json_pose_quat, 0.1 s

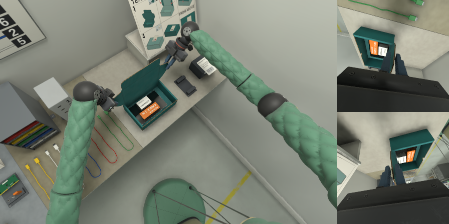R 867 -183 179, -18 55 -82, -95 -31 0, 14. L 761 139 180, 11 -36 -93, 95 31 -1, 14. Base. Camera 411 127 956, 25 -25 -93, -40 -91 14
{"right": {"position": [0.867, -0.183, 0.179], "rotation": [0.178, -0.771, 0.559, 0.246], "gripper": 0.014}, "left": {"position": [0.761, 0.139, 0.180], "rotation": [0.152, 0.578, 0.794, -0.113], "gripper": 0.014}, "base": [0.000, 0.000, 0.000]}

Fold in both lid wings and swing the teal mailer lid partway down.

{"right": {"position": [0.867, -0.182, 0.180], "rotation": [0.177, -0.772, 0.560, 0.244], "gripper": 0.012}, "left": {"position": [0.762, 0.139, 0.181], "rotation": [0.154, 0.578, 0.794, -0.114], "gripper": 0.012}}
